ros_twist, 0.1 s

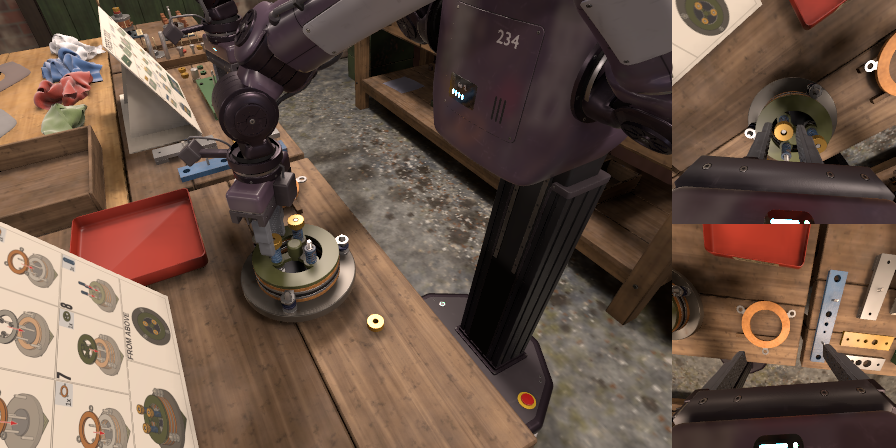R 427 -335 202, 0 1 -100, 19 -98 -1, 110. L 483 -18 126, 0 0 -100, -64 -77 0, 34. Base. Camera 574 424 537, -30 -68 -66, -90 44 -5

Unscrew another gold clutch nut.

right_twist: {linear: {x: 0.000, y: 0.000, z: 0.000}, angular: {x: 0.00, y: 0.00, z: 0.00}}
right_gripper: {position: 0.110}
left_twist: {linear: {x: 0.007, y: 0.004, z: 0.009}, angular: {x: 0.07, y: 0.06, z: -2.03}}
left_gripper: {position: 0.034}
cmd_vel: {linear: {x: 0.000, y: 0.000}, angular: {z: 0.00}}
